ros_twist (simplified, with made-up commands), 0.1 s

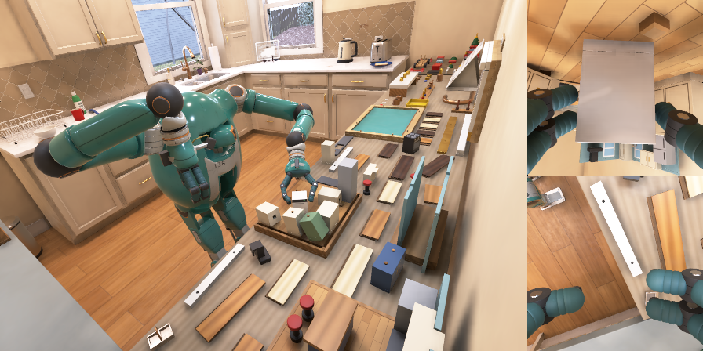R 398 -361 279, 0 -1 -100, 93 -36 0, 43, tips 0 -31 130, 12 30 131, -12 30 130. L 498 -35 80, 42 -71 -56, 87 50 1, 59, tips 0 39 146, 12 -37 147, -12 -37 147. Base. Camera 897 -688 639, -55 66 -51, 81 57 -13

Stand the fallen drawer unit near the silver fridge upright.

right_twist: {linear: {x: 0.000, y: 0.000, z: 0.000}, angular: {x: 0.00, y: 0.00, z: 0.00}}
right_gripper: {position: 0.043}
right_thumb: {thumb_x: 0.000, thumb_y: 0.000, thumb_z: 0.000}
right_index: {index_x: 0.000, index_y: 0.000, index_z: 0.000}
right_middle: {middle_x: 0.000, middle_y: 0.000, middle_z: 0.000}
left_twist: {linear: {x: 0.000, y: 0.000, z: 0.000}, angular: {x: 0.00, y: 0.00, z: 0.00}}
left_gripper: {position: 0.066}
left_thumb: {thumb_x: 0.000, thumb_y: 0.000, thumb_z: 0.000}
left_index: {index_x: 0.000, index_y: 0.000, index_z: 0.000}
left_middle: {middle_x: 0.000, middle_y: 0.000, middle_z: 0.000}
cmd_vel: {linear: {x: 0.000, y: 0.000}, angular: {z: 0.00}}
